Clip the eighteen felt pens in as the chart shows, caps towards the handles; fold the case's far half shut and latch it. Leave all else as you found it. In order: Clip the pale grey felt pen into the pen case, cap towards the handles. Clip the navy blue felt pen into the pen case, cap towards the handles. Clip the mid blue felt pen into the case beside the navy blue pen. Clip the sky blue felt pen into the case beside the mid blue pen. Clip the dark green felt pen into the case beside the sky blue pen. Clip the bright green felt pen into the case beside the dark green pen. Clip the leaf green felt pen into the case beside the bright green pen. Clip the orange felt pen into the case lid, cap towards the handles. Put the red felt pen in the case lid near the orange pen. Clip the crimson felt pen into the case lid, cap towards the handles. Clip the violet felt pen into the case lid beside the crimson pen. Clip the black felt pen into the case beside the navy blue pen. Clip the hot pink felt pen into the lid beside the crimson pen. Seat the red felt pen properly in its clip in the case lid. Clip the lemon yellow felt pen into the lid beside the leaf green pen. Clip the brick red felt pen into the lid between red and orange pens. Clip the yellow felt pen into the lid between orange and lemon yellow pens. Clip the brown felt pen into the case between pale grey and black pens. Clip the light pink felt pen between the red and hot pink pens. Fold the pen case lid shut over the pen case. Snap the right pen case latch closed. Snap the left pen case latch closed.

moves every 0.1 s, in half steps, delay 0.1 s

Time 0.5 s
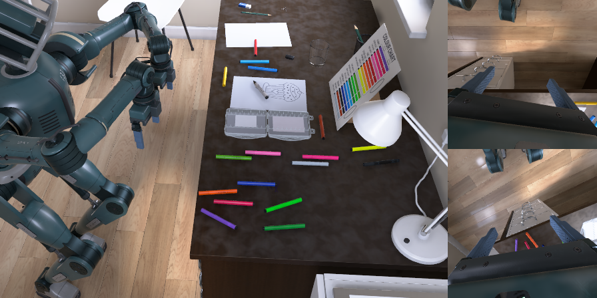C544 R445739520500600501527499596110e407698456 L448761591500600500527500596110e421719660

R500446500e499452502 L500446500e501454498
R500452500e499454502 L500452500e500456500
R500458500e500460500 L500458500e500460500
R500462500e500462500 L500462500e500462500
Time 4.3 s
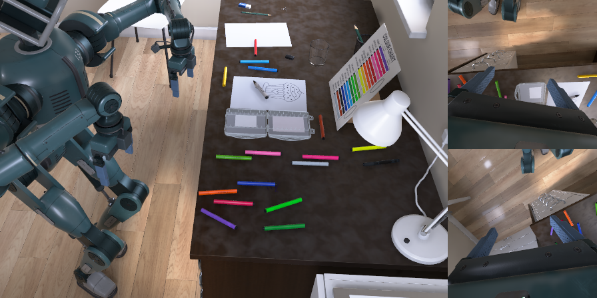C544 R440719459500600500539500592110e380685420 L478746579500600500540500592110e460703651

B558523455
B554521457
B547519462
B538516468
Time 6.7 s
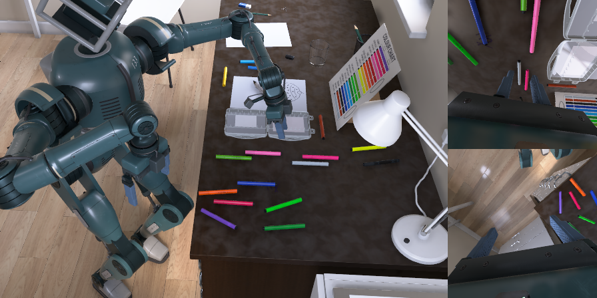C544 R457719446500600500555500584110e391685418 L554767544530595494521500598027e516710619

L578554473497478481500
L567554478499482482500
L555550481498486484500
L538542487497490490500
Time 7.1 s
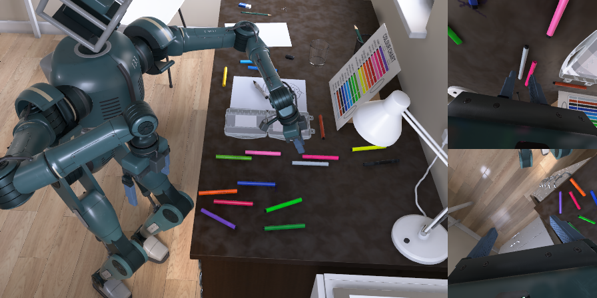C544 R457719446500600500555500584110e391685418 L569778539542591497508500600027e519715609

L520532493498494495500
L508518497
Le502496496
hold
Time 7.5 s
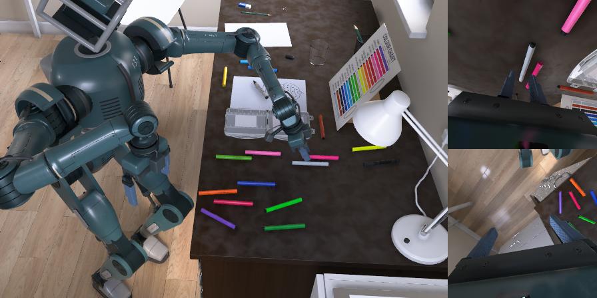C544 R457719446500600500555500584110e391685418 L572782538544590498505500600027e520717607

hold
hold
hold
L514514503
L527530507502498501500
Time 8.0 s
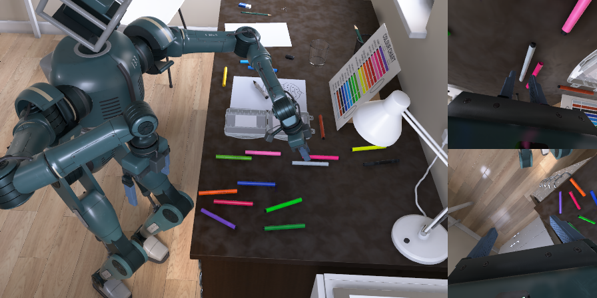C544 R457719446500600500555500584110e391685418 L572782538544590497505500600027e520717607

L529542508
L524544505
L514534503
L506520502
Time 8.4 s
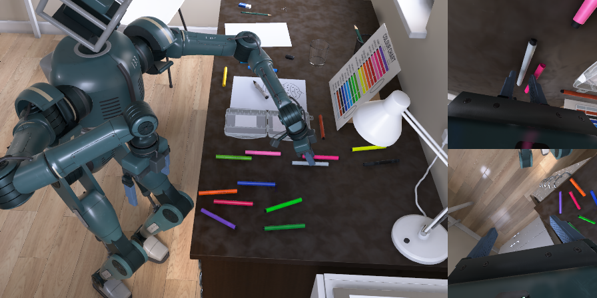C544 R457719446500600500555500584110e391685418 L578792539543590499504500600027e520721603

hold
L500502500
hold
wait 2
L500500500500500500480
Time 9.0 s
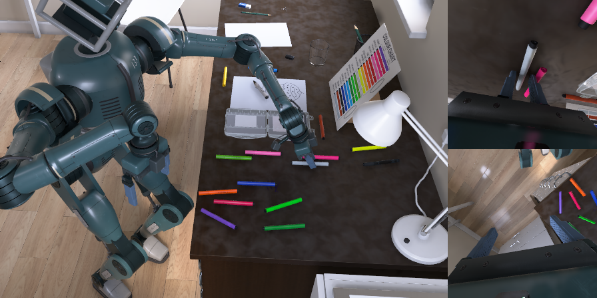C544 R457719446500600500555500584110e391685418 L578793539543590498504500600027e520721603

hold
hold
hold
L500496500
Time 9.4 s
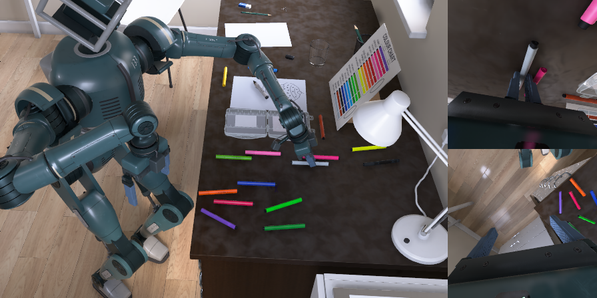C544 R457719446500600500555500584110e391685418 L578793539543590498504500600011e520721603

L497476503500502500500
L488454508500508500500
L467438528500524500500
L442438546500540500500e473460599
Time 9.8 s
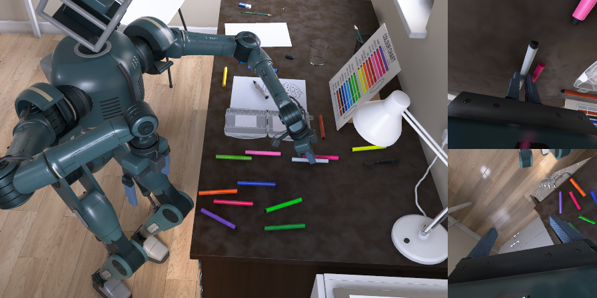C544 R457719446500600500555500584110e391685418 L574784542543590495513500599011e519718610

L426448560500552500500e458460613
L415466565500558500500
L409476569499562502500
L409482569499562502500
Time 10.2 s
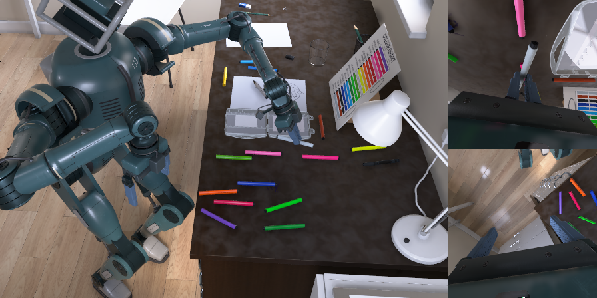C544 R457719446500600500554500584110e391686418 L557776555538590478551500586011e507711635

L409486571501562503500
L409488571502562501500
L408492573500564500500
L405496574499564502500
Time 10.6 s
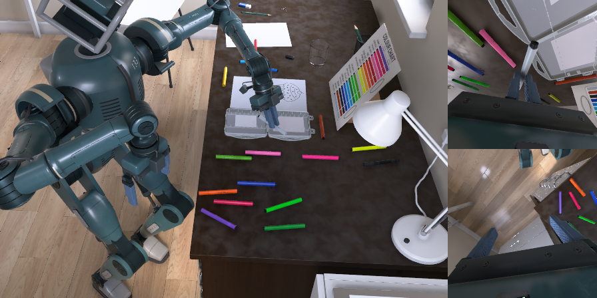C544 R457719446500600500554500584110e391686418 L538773570524590464584499555011e487708653

L404500575499564502500
L406504576502562501500
L416510569502556501500
L426514559499548502500e429490521
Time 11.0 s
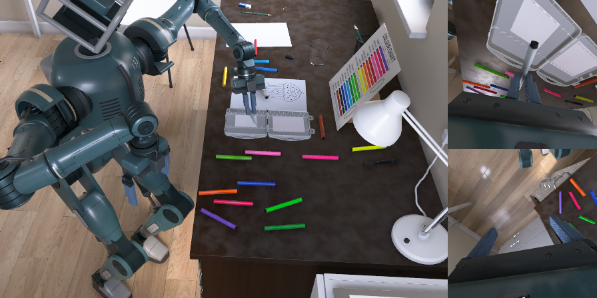C544 R457719446500600500555500584110e391686418 L518774586506590457599499513011e466703662

L446520543499536502500
L467524528502522501500
L486518514502510501500
hold
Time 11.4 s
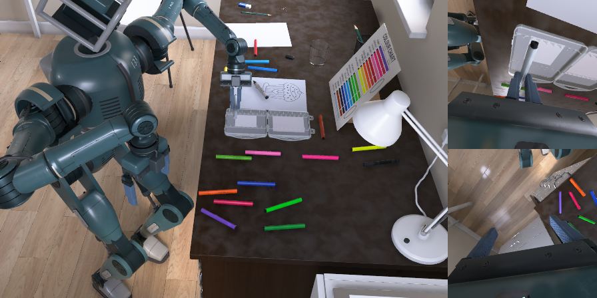C544 R457719446500600500555500584110e391685418 L510777592498590457600500495011e460702664

hold
hold
L489516491
L478534480
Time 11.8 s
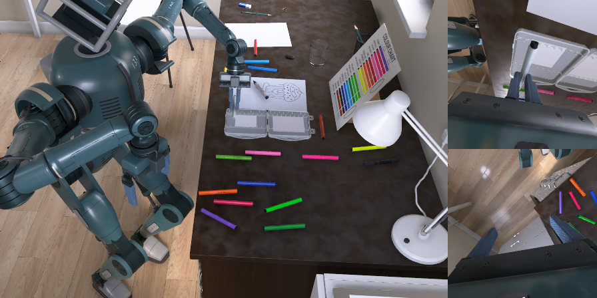C544 R457719446500600500555500584110e391685418 L509780591498590456600500495011e460702664

L476544479
L481542484498498499500
L487532490
L495518496500500500500
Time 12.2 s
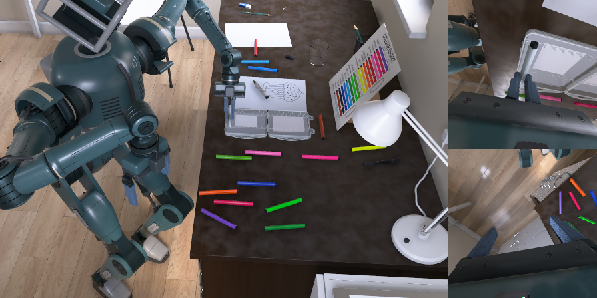C544 R457719446500600500555500584110e391685418 L505788588498590456600500496011e464702663

L500508500
hold
hold
hold
L500500500500500500516
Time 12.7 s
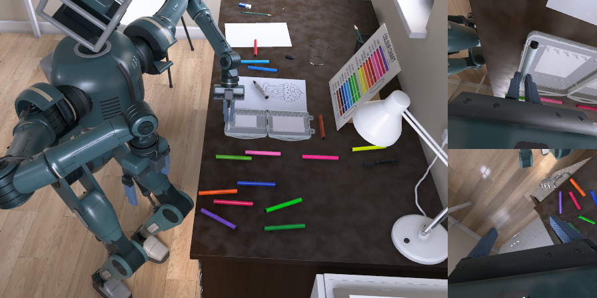C544 R457719446500600500555500584110e391685418 L505788588498590456600500496011e465702663

hold
hold
hold
L501488498500502500500
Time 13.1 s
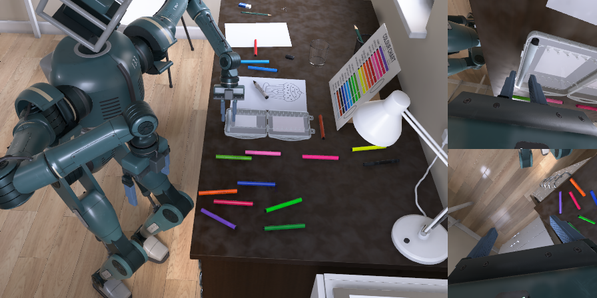C544 R457719446500600500555500584110e391685418 L505788588498590456600500496027e465702663

L503466493500504500500
L511450474502514501500
L520444446504532500500
L530452421507548499500
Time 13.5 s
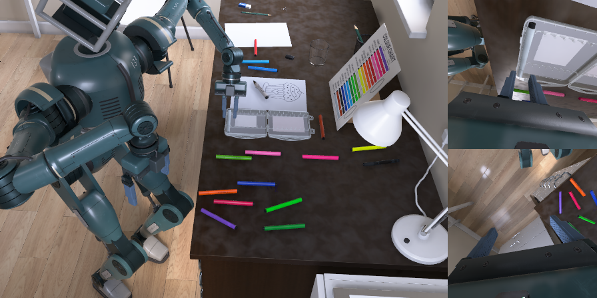C544 R457719446500600500555500584110e391685418 L508778580491591459598500479027e470703661

L535470409507558499500
L538484401507562499500
L538492401506562496500
L537496403506562496500
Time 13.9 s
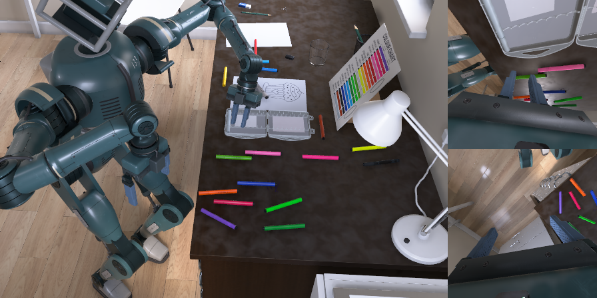C544 R457719446500600500555500584110e391685418 L515775562478593470582500442027e497709646

L539502406505562493500e601508386
L540504402505562493500e587506378
L541506404503560493500e571508373
L539512404503560493500e557510372
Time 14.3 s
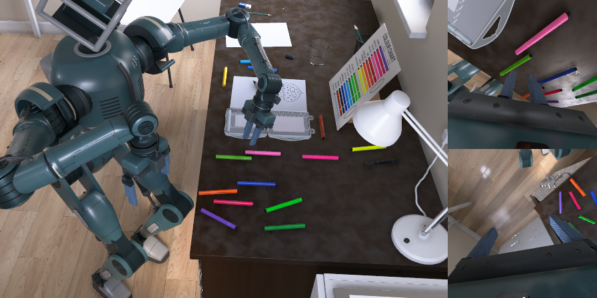C544 R457719446500600500554500584110e391685418 L524775542472595485547500412027e516711620

L540514406502560490500e543512368
L538516412502558490500e528510378
L534522421501552492500e516512386
L529526439500540494500e507512410
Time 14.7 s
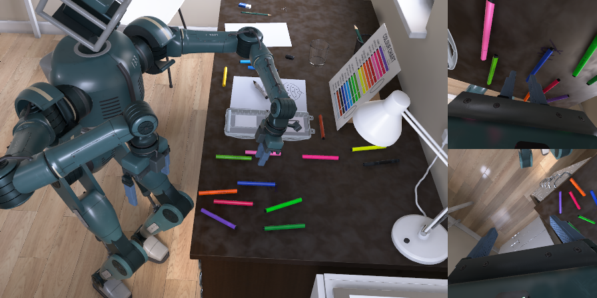C544 R457719446500600500555500584110e391685418 L533779521474597500503501400027e522713594

L520526461500526496500
L509522482499514497500
L503512493
hold
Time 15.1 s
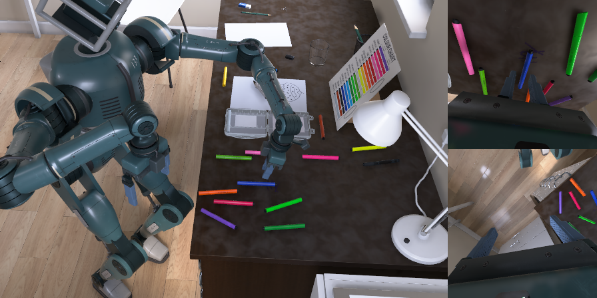C544 R457719446500600500554500584110e391685418 L535783517475597502494500400027e522715585

hold
hold
L503516497498498499500
L505532493
L505544493
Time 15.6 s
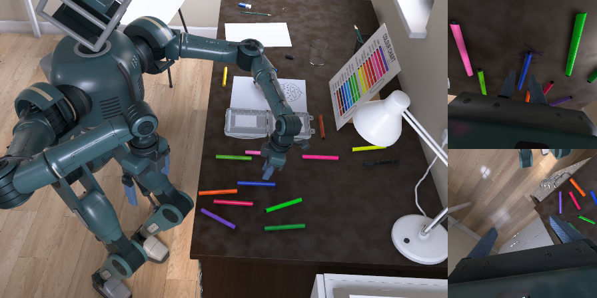C544 R457719446500600500555500584110e391685418 L535785517476597501495500400027e522717584

L503542493501498498500
L503530497
L501518498
L500508500
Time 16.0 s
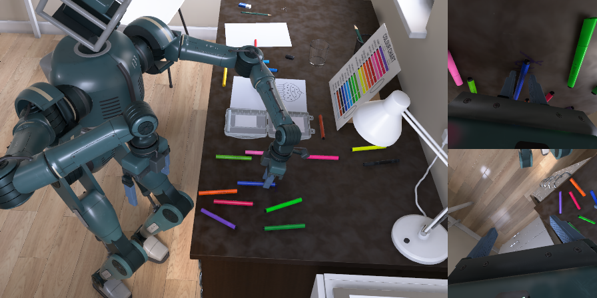C544 R457719446500600500555500584110e391685418 L536793516476597501496500400027e521720582

hold
hold
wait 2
L500500500500500500480
hold
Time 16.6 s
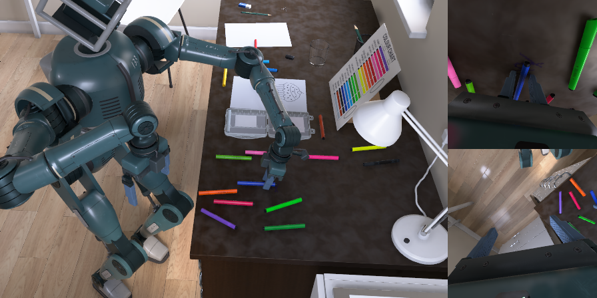C544 R457719446500600500555500584110e391685418 L536793516476597501496500400027e521721582

hold
hold
hold
hold
L499488502
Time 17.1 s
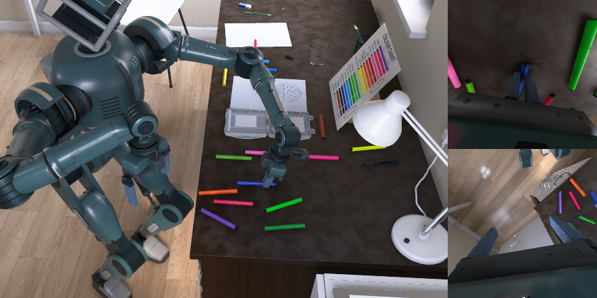C544 R457719446500600500555500584110e391685418 L536793516476597501496500400011e521721582

L498468506500498500500
L492448525500486500500e507470542
L483438552499472502500e505462578
L478444575499460502500
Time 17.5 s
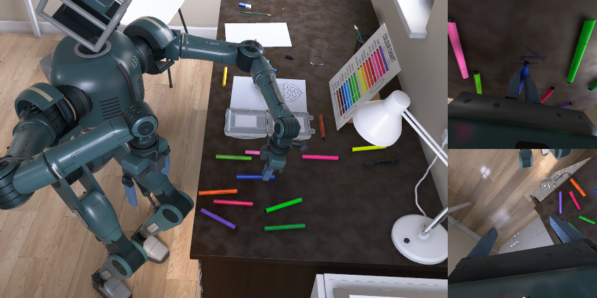C544 R457719446500600500555500584110e391685418 L534784521477597498506500400011e522715591

L473456588499452502500
L470470596499448502500
L468478599499448502500
L468484599499448502500
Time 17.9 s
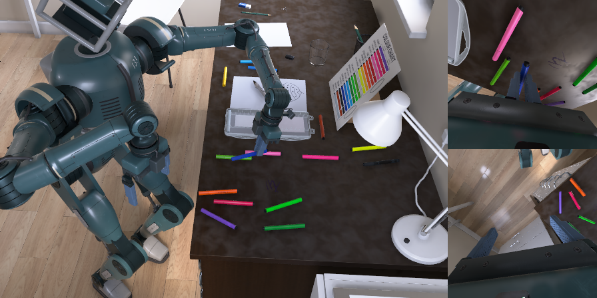C544 R457719446500600500555500584110e391685418 L528776541479597489542499409011e517711618

L470488600501446503500
L469490602501446503500
L469490602502448501500
L470494600500448500500
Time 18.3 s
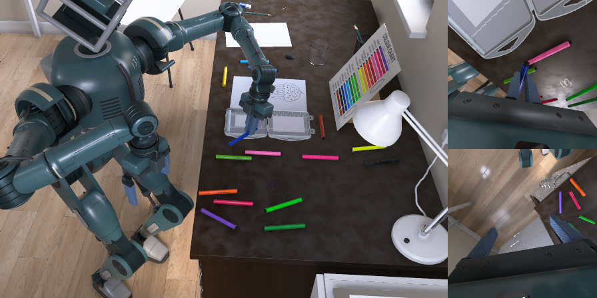C544 R457719446500600500555500584110e391685418 L520774565485597481577499436011e501709641

L472498601500446500500
L470500605501446503500
L471504603499448502500e382490566
L471510596500450500500e383492554
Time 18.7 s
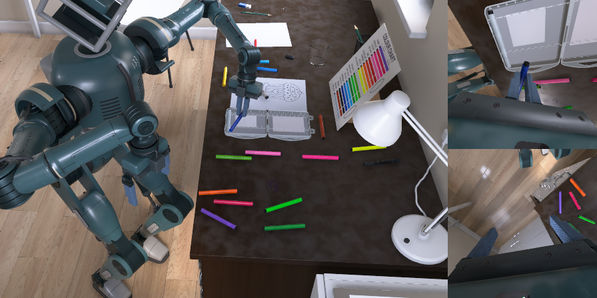C544 R457719446500600500555500584110e391686418 L515774584492597476594499466011e478706658

L475512587500454500500e397492536
L481516568502466501500e421488524
L487522547502478501500
L492520525502488501500
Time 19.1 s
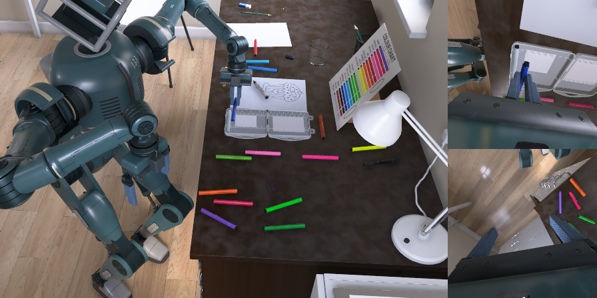C544 R457719446500600500555500584110e391685418 L511777599499597475600499492011e461704664

hold
hold
hold
L490516494
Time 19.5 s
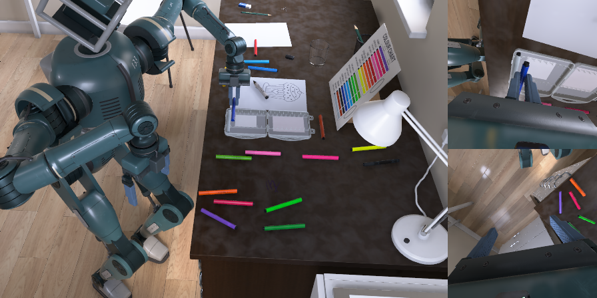C544 R457719446500600500555500584110e391685418 L510779600499597475600500495011e460704664

L479534489
L479542489
L484538491
L491528496
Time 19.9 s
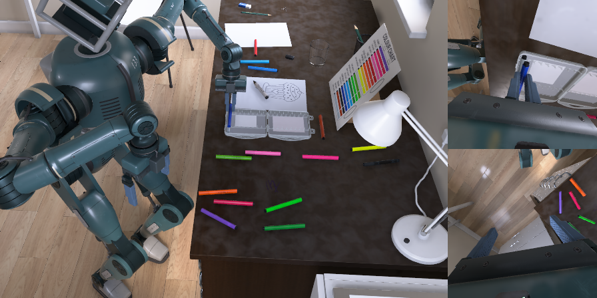C544 R457719446500600500555500584110e391685418 L506786598499597475600500495011e462703664

L497520501
L500518500
L500516500
L500512500
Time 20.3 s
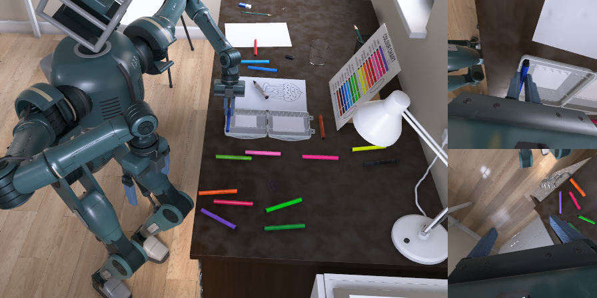C544 R457719446500600500554500584110e391685418 L506789598499597475600499495011e464703663

hold
hold
L500504500
L502496501e496510500
L509488499e498510499
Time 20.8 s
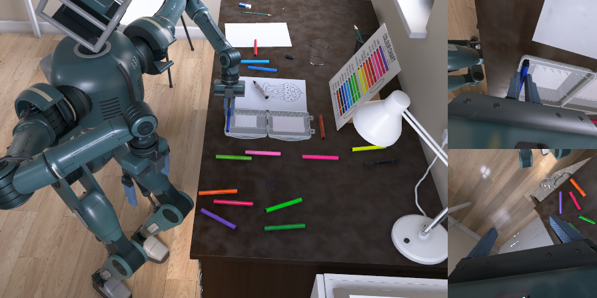C544 R457719446500600500555500584110e391685418 L506789598499597475600500495011e463704663

L520484499
L529490497
L536496497
L539498499
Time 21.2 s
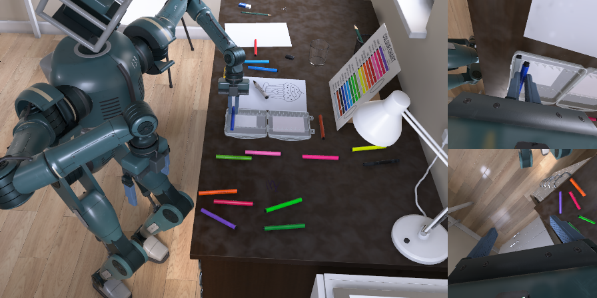C544 R457719446500600500555500584110e391685418 L512787597499597475600500494011e466705663

L538500498
L529506499
L518512499
L509510499
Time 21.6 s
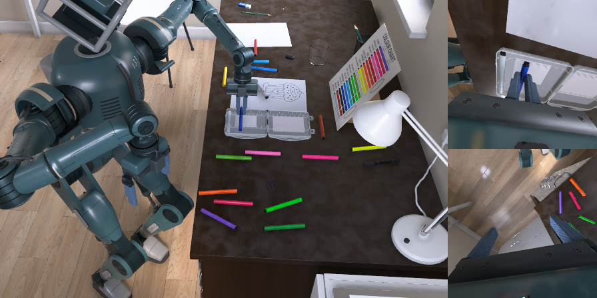C544 R457719446500600500555500584110e391685418 L518789597499597475600500494011e471705661

L502508501
hold
hold
L500500500
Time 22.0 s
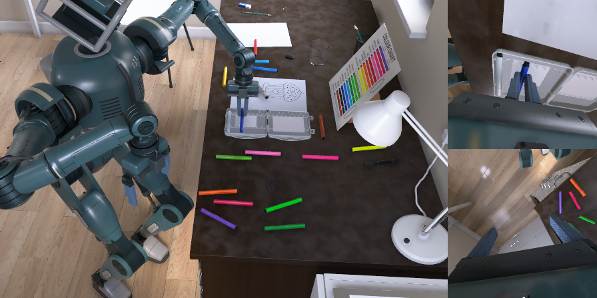C544 R457719446500600500555500584110e391685418 L518789597499597475600500495011e472706661

hold
L500500500500500500516
hold
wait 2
L500496500
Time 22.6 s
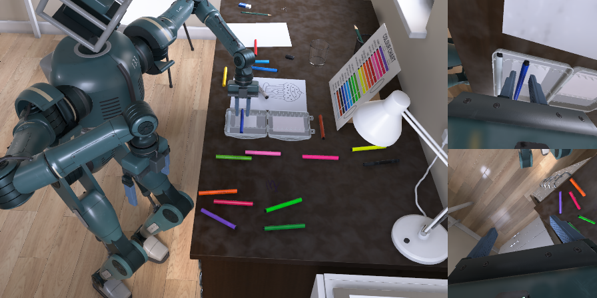C544 R457719446500600500555500584110e391685418 L518789597499597475600500495027e472706661

L502478505500496500500
L505456515502492501500
L516444545504478502500
L526444573506462500500e446500515
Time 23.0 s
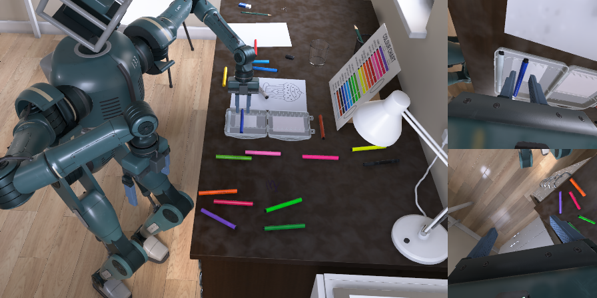C544 R457719446500600500555500584110e391685418 L519783600500597476600500499027e467705662

L532460595508452501500e450500512
L534478607508446501500e463498506
L535490611509444504500e474498505
L534494613509444504500
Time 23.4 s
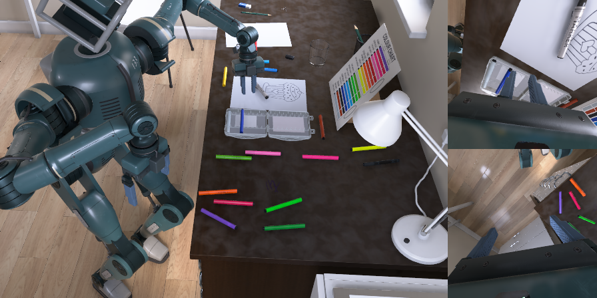C544 R457719446500600500554500584110e391685418 L527775623506598484592501540027e458705664

L533498611509444504500
L533500611509444506500
L533502609509444506500
L532506608508444507500e526502495
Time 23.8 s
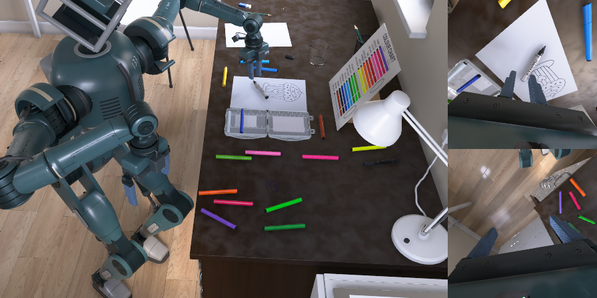C544 R457719446500600500555500584110e391685418 L533775644507599491571501570027e459703664

L532510608508446507500e533508494
L530514605508446507500e542510491
L526520595505452509500
L523524581504460506500
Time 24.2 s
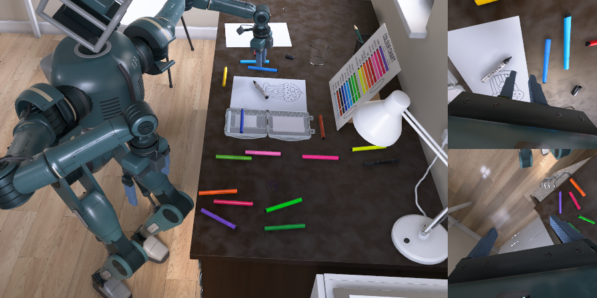C544 R457719446500600500554500584110e391685418 L540778667503600498538501593027e467705662

L518524557503472503500
L510524534501482503500
L505516515502492501500
hold
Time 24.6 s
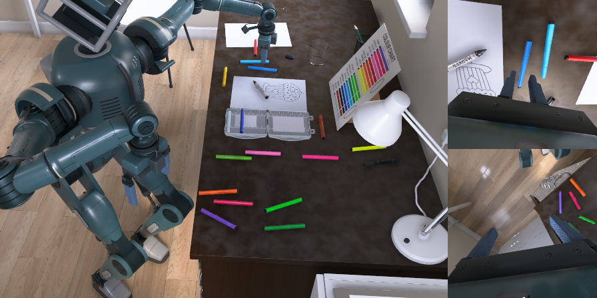C544 R457719446500600500555500584110e391685418 L543783678500600499519501598027e474706660

hold
L500500500500500500500
L500500500
L500502500
L505518498
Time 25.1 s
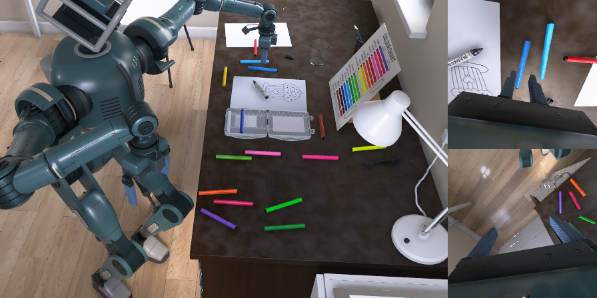C544 R457719446500600500555500584110e391685418 L543783678500600500519500598027e474706660

L512536496
L513546495500498500500
L510546496
L505534498
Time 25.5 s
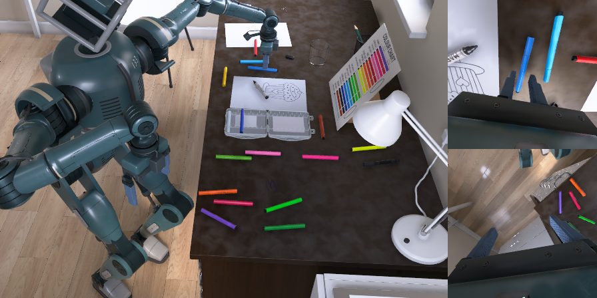C544 R457719446500600500554500584110e391685418 L546792677500600500518500598027e480707657

L503520499
hold
hold
hold
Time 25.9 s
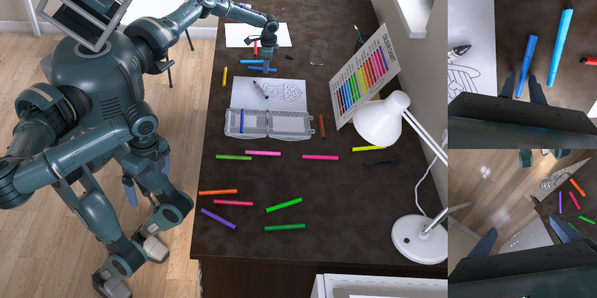C544 R457719446500600500555500584110e391685418 L546794677500600500518500598027e481708657

L500500500500500500480
hold
hold
hold
hold
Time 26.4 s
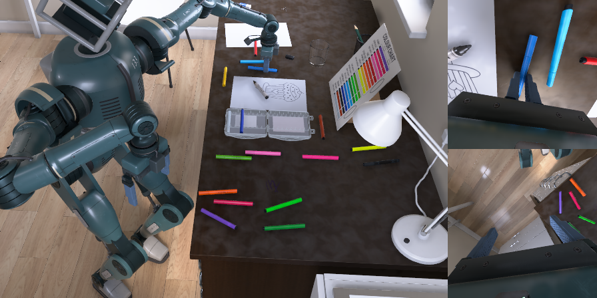C544 R457719446500600500555500584110e391685418 L546795677500600500518500598011e481708657

hold
L499488497500498500500
L497464492500496500500
L491446470500484500500
L480436438500464500500
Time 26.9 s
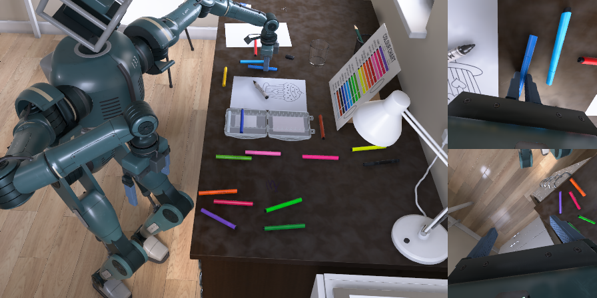C544 R457719446500600500555500584110e391685418 L545788674500600500513500599011e477706659

L472442411500448500500e443492522
L466458398499440502500e451490515
L465472391497436501500e466490510
L463480385497434501500e481492505
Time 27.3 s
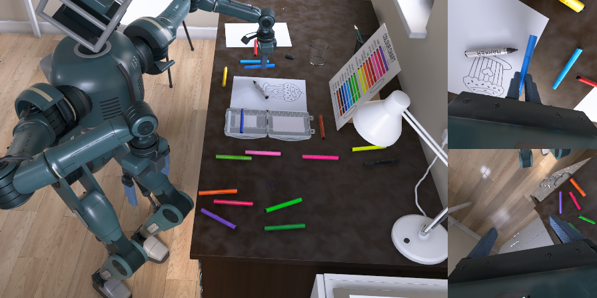C544 R457719446500600500555500584110e391685418 L538778653500600500471500596011e466704663

L463486385497432501500e490496503
L461490385497432501500e497500501
L461492385497432501500
L463494385498432499500
